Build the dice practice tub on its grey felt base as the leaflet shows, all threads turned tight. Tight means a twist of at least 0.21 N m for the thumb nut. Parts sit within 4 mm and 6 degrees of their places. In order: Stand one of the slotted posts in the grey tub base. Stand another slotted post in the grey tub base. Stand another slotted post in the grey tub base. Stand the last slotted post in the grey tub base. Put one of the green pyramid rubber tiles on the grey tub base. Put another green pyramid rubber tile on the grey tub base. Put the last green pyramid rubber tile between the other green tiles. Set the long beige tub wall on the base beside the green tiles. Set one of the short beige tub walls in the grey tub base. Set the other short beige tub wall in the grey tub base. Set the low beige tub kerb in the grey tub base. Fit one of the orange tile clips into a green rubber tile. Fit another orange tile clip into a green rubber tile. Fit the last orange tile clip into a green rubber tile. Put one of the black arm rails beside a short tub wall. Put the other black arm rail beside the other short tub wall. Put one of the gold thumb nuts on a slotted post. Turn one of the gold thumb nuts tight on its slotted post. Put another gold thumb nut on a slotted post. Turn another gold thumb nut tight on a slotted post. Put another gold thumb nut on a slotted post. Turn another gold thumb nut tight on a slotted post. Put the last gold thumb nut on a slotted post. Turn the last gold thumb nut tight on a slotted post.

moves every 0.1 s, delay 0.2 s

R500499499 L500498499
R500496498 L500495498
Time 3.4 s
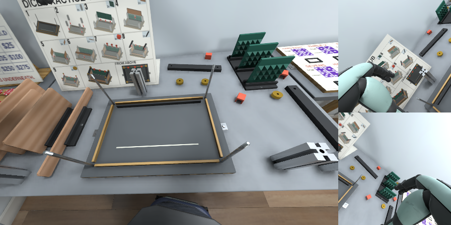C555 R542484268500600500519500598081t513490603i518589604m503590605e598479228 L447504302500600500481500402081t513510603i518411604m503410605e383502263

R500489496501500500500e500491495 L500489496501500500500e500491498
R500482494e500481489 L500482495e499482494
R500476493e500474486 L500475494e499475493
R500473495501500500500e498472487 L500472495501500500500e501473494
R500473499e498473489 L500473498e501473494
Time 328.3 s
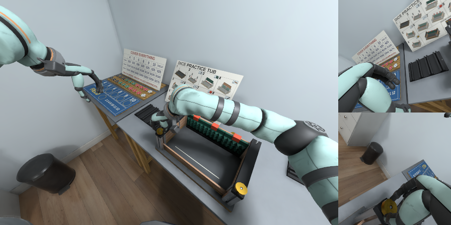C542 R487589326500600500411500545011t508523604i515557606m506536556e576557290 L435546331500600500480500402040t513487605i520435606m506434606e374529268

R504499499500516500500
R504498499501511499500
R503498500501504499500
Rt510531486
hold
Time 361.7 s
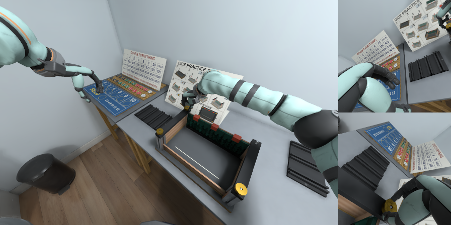C542 R520589363500600500441500581012t512523604i513558606m505536555e582547288 L435546331500600500480500402040t513487605i520435606m506434606e374528267

R503498498500508499500m500501499
R503499498500516499500
R503499497500519500500
R503498497500520500500
R503498497500520499500
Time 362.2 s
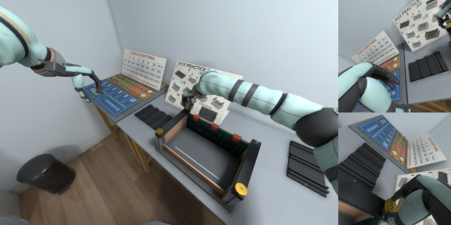C542 R520589363500600500454500589012t512523604i513558606m505537553e582545288 L435546331500600500480500402040t513487605i520435606m506434606e374528267

R503499497500518499500
R503498497500511500500
hold
hold
R503499496499509499500t507529487
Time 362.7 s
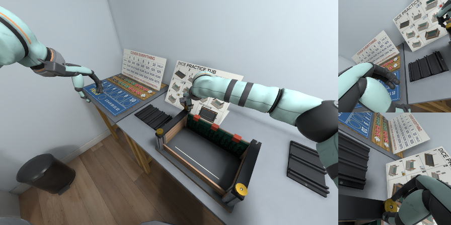C542 R520589363500600501480499598012t511523604i513558606m505537553e580541288 L435546330500600500480500402040t513487605i520435606m506434606e374528267

R503499496499518499500
R503498496500520499500
R503498496500518500500
R503499496500512500500
hold
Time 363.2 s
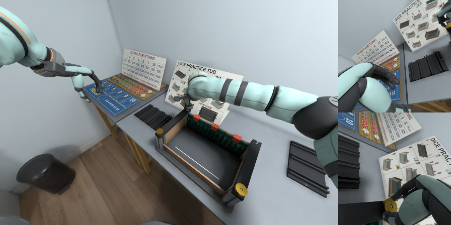C542 R520589363500600500503500600012t512524604i513559606m505537553e576539289 L435546330500600500480500402040t513487605i520435606m506434606e374528266

R503498496
hold
R503499496499502500500t507528488
R502499496499509500500
R502498496500516499500
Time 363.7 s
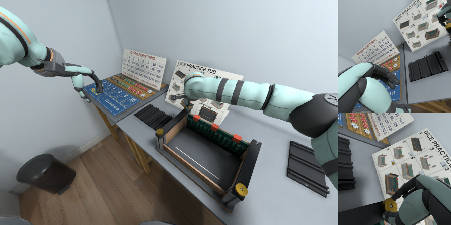C542 R520589362500600501510499599012t511524604i514559606m505537553e575538289 L436546330500600500480500402040t513487605i520435606m506434606e374528266

R502499496500520499500e480493503
R502499496499519500500
R502498495499512500500t509528488
hold
hold
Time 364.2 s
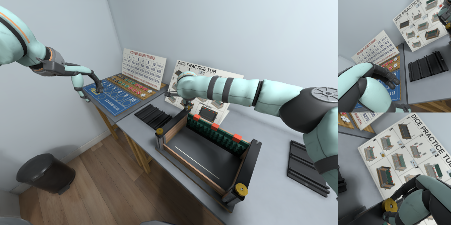C542 R519589362500600500537500593012t510524604i514559606m505537553e568535290 L435546330500600500480500402040t513487605i520435606m506434606e374528266

hold
R502499495500509500500
R501499495500516500500
R501499495499512499500
hold
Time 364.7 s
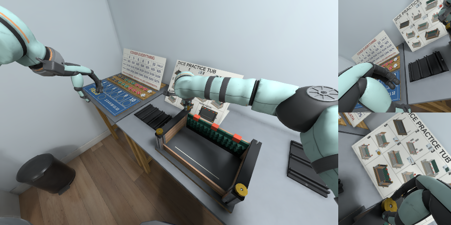C542 R519589362500600501548499587012t512524604i514559606m505537553e564534290 L435546330500600500480500402040t513487605i520435606m506434606e374528266

hold
Rt511528488
R502498495500503500500
R501499495500510500500
R501499495499515500500
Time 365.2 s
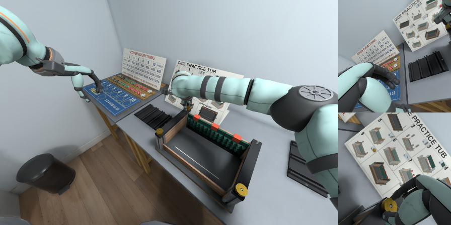C542 R519589362501600501552499585012t512524604i514559606m505537553e563534291 L435546330500600500480500402040t513487605i520435606m506434606e374528266

R501498495499511500500
R501499495499505500500t501528487i504465483
hold
hold
R503499494500509500500
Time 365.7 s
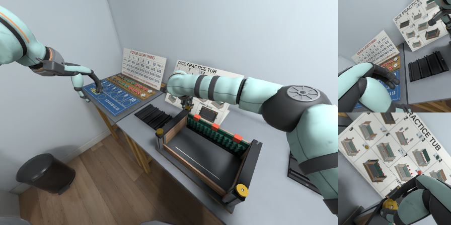C542 R519589362501600500564499577010t517526604i515559606m505537553e558534291 L436546330500600500480500402040t513487605i520435606m506434606e374528266

R503499494500516500500
R502499494499512500500
hold
hold
R503497496500500500500
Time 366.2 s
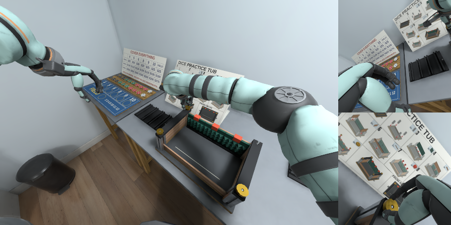C542 R519589362500600501574499567010t513526603i516559606m505537553e553535290 L436546330500600500480500402040t513487605i520435606m506434606e374528266

hold
hold
hold
Rt503524490i502470487
Rt501511497i500487497
Rt500499500i500501500
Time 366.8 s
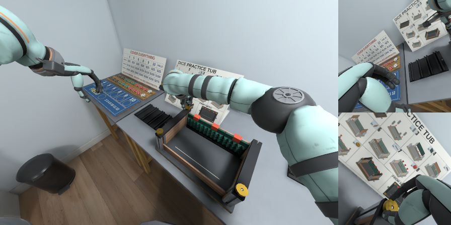C542 R519589363501600501574499567010t513525604i516558606m505537553e553535291 L436546330500600500480500402040t513487605i520435606m506434606e374528266

Rt500499500i500501500
R502498496t500498500i500501500
Rt500498500i500501500
Rt500495500i500502500
Rt500490500i499507499m500499504
Ri498507499m500499506
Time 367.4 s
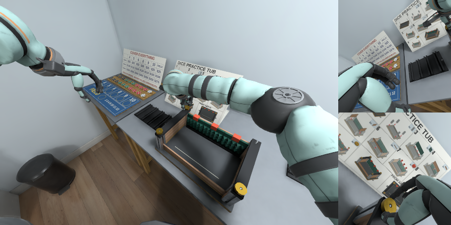C542 R519589363501600501574499567015t513522604i516562606m505537553e552535292 L435546330500600500480500402040t513487605i520435606m506434606e374528267

Ri497504499m500499506
Ri498499500m500500505
R502494497500501500500m500500504
R504488496i499499500
R511484493t500499501
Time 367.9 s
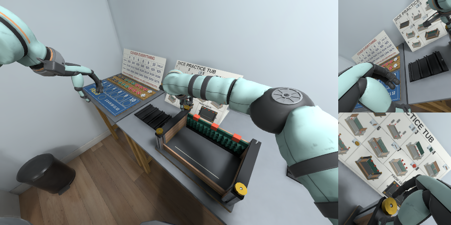C542 R519589363501600500574499567027t513513604i514568605m505536559e552535292 L435546330500600500480500402040t513487605i520435606m506434606e374528267

R518483491499499500500
R525487491
R529493490500499500500
R530498489
R530501489500499500500
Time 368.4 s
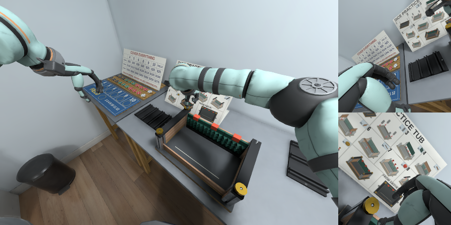C542 R526582360501600500574500567028t513511605i513567605m505536562e561530291 L435546330500600500480500402040t513487605i520435606m506434606e374528267

R530502489
R532503488499499500500
R537505486499499500500
R543506485500499500500
R548507484500498500500
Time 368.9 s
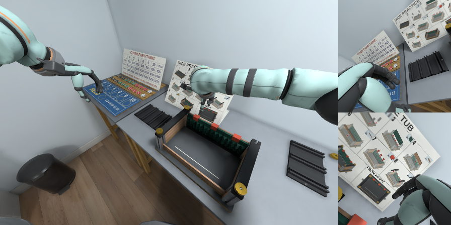C542 R542583354501600500573499568028t513511605i513567605m505536562e579527286 L435546331500600500480500402040t513487605i520435606m506434606e374528267

R551508482499498500500
R552508482499498500500
R551508482
R550508482500499500500
R551507482500498500500
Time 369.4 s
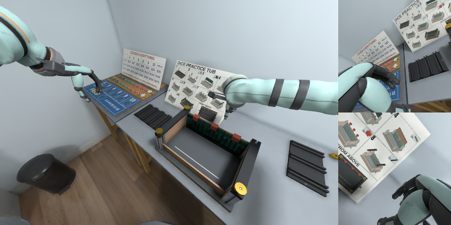C542 R571589345500600500570500571028t513511605i513567605m505536562e606530271 L435546331500600500479500402040t513487605i520435606m506434606e373528267

R551507482500498500500
R551508482
R551508483500498500500
R550508483
R550508482500498500500
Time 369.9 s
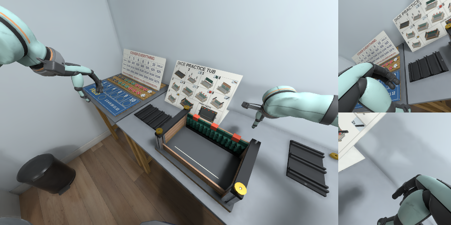C542 R596593336500600500568500573028t513511605i513567605m505536562e619533256 L435546331500600500479500402040t513487605i520435606m506434606e373528267

R550508482e512500472
R550507483500499500500e509499474
R550507483500498500500e507500478
R551508483
R550507483500498499500
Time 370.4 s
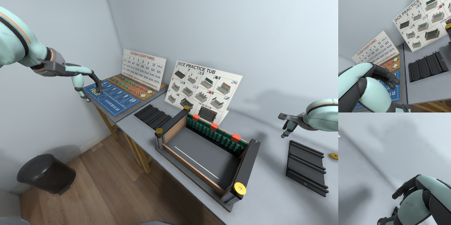C542 R624599327500600500566500575028t513511605i513567605m505536562e627534239 L435546331500600500480500402040t513487605i520435606m506434606e373529268

R548508483
R546507484500499500500
R539505486500499500500
R532504488
R526504490501499499500
